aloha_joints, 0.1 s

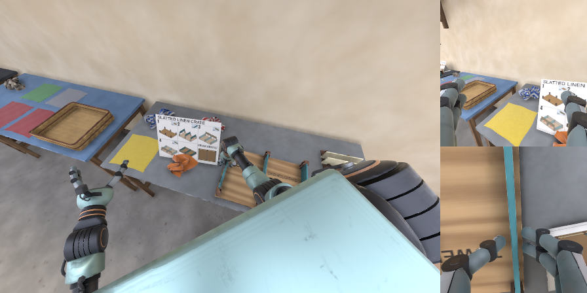R joints 14 2 66 4 -78 -48, 494 -251 80, 4 3 -100, 68 73 5, 21, tips 0 -20 145, 12 19 146, -12 19 146. L joints -25 15 128 1 -15 92, 510 250 434, 99 -11 -5, -11 -98 -17, 126, tips 0 75 145, 12 -74 147, -12 -74 147. Torso joints 931. Base. Head -25 55. Camera 117 -30 903, 52 -24 -82, -42 -91 0
[-0.443, 0.256, 2.242, 0.024, -0.260, 1.611, 1.00, 0.000, 0.075, 0.145, 0.012, -0.074, 0.147, -0.012, -0.074, 0.147, 0.246, 0.041, 1.154, 0.069, -1.358, -0.844, 0.17, 0.000, -0.020, 0.145, 0.012, 0.019, 0.146, -0.012, 0.019, 0.146, 0.931, 0.000, 0.000, 0.000, -0.437, 0.958]

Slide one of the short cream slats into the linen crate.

[-0.442, 0.256, 2.241, 0.024, -0.260, 1.610, 1.00, 0.000, 0.075, 0.145, 0.012, -0.074, 0.147, -0.012, -0.074, 0.147, 0.239, 0.043, 1.245, 0.067, -1.459, -0.829, 0.16, 0.000, -0.019, 0.145, 0.012, 0.018, 0.146, -0.012, 0.018, 0.146, 0.931, 0.000, 0.000, 0.000, -0.434, 0.958]
